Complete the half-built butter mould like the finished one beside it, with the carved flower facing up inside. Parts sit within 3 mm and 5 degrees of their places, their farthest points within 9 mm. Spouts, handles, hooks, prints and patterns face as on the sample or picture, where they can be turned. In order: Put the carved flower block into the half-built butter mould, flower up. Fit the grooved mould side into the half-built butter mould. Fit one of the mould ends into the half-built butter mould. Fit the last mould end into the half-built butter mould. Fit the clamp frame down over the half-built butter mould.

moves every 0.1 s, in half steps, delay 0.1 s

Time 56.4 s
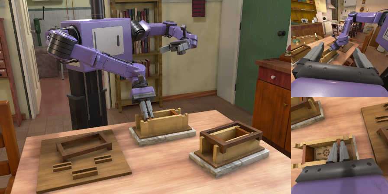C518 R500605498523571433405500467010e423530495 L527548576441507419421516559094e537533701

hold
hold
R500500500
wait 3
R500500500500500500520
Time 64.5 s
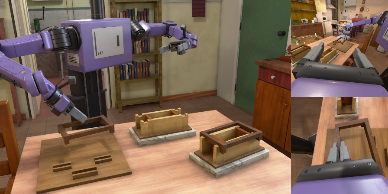C518 R441595487558575532547500412011e342537517 L527548576441507419421516559094e537533701

R619462552500508498500
R625476556500508498500
R628482557500508498500
R628488557500510498500
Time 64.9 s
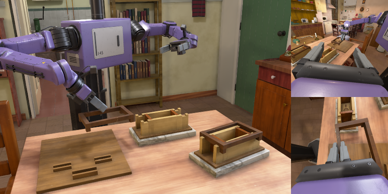C518 R459591494560575529544500410011e348535510 L527548576441507419421516559094e537533701

R630490559500510498500
R630490559498510498500
R630490559498508498500
R630488557498508498500
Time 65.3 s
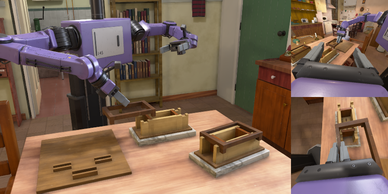C518 R480589504561575526539500408011e363530499 L527548576441507419421516559094e537533701

R628490557500510498500
R623496554500510498500
R613506549500508498500e625484481
R587520538500506498500e602498490
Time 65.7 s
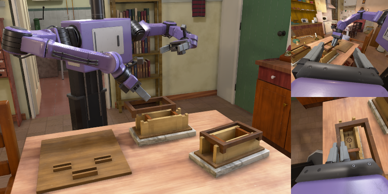C518 R501588513562575523534500406011e384524492 L527548576441507419421516559094e537533701

R560530527
R532530514
R513522505498502498500
hold
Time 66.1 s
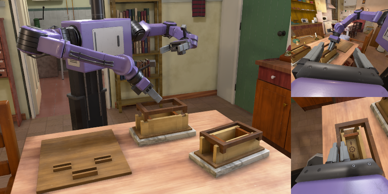C518 R511592517563574522532500405011e398524491 L527548576441507419421516559094e537533701

R500504498
hold
hold
R500502500500500500500
R498504500
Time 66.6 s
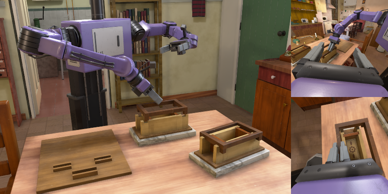C518 R511593517563574521532499405011e399524491 L527548576441507419421516559094e537533701

R498508500
R498510498
R500512498
R500512498
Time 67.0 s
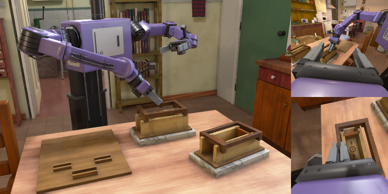C518 R511595517563574521532500405011e399525491 L527548576441507419421516559094e537533701

R500512500
R500512500
R498514502
R498516502
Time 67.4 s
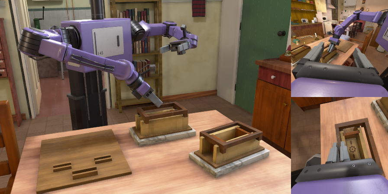C518 R511597517564574521532499405011e399525490 L527548576441507419421516559094e537533701

R498518500
R500518500
R500498500500500500500
hold
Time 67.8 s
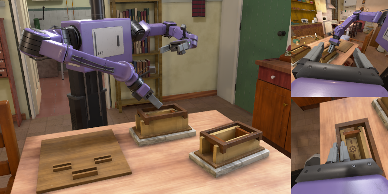C518 R511599517564574520532499405011e400526490 L527548576441507419421516559094e537533701

hold
hold
hold
hold
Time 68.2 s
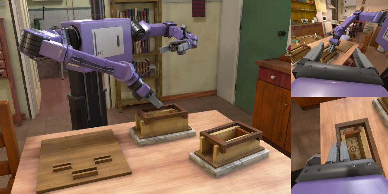C518 R511598517563574521532500405011e400526490 L527548576441507419421516559094e537533701

R500496500500500500515
hold
hold
hold
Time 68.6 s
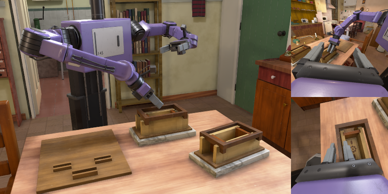C518 R511598517563574521532500405026e400526490 L527548576441507419421516559094e537533701

hold
R498490500
R500476496500500500539
R509472473
R518478448500500500540
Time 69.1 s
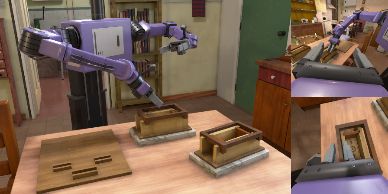C518 R511595516563574521532500405056e399525491 L527548576441507419421516559094e537533701

R522492435502500500532
R521504437
R515514458
R507518477
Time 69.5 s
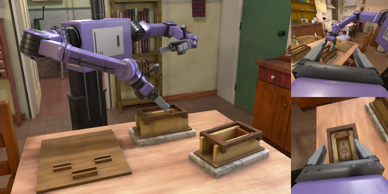C518 R515594507563574522532501405088e400526490 L527548576441507419421516559094e537533701

R503520494
R500522498
R500524500
R500524500
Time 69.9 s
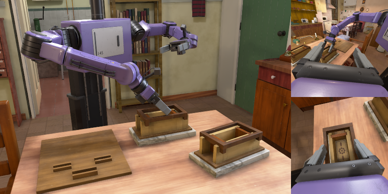C518 R515598505564574522532501405088e401529490 L527548576441507419421516559094e537533701

R500522500
R498528500
R498530500
hold
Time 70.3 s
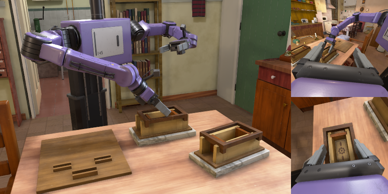C518 R515599505565573522532500405088e401530490 L527548577441507419421517559094e537533701

hold
R500518500
R500506500
R498480500
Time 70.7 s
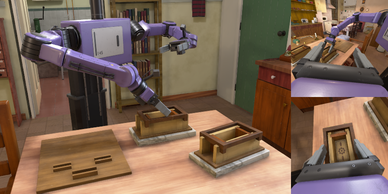C518 R515599505565573522532500405088e401529490 L527548577441507419421517559094e537533701

R494454501500500500500
R482432502
R462428504500498498503
R434438508
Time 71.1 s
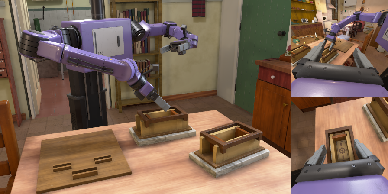C518 R513590506565573522532500405088e397526490 L527548576441507419421516559094e537533701

R414448508500500500505
R408456507
R412460508
R432470508
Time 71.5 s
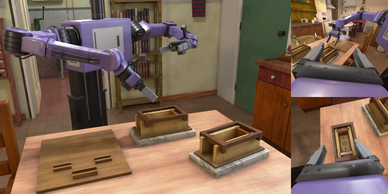C518 R499582507565573521532500405094e381524493 L527548576441507420421516559094e537533701

R453480508
R476490503
hold
hold
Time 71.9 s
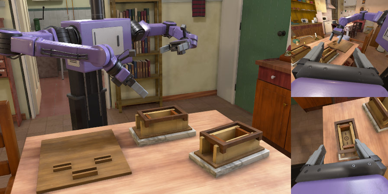C518 R493579508565573522532500405093e375525494 L527548576441507419421516559094e537533701

R498500500
hold
hold
hold
hold
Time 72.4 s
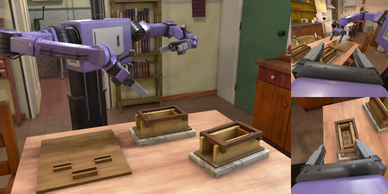C518 R492579508565573522532500405093e374525495 L527548576441507419421516559094e537533701

hold
hold
hold
hold
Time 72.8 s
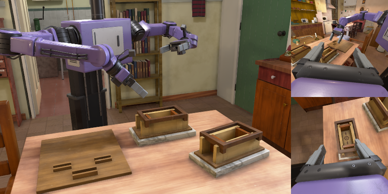C518 R492579508565573522532500405093e374525495 L527548576441507419421516559094e537533701

hold
hold
hold
hold
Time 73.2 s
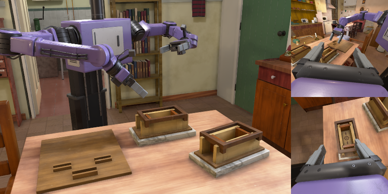C518 R492579508565573522532500405093e374525495 L527548576441507419421516559094e537533701

done
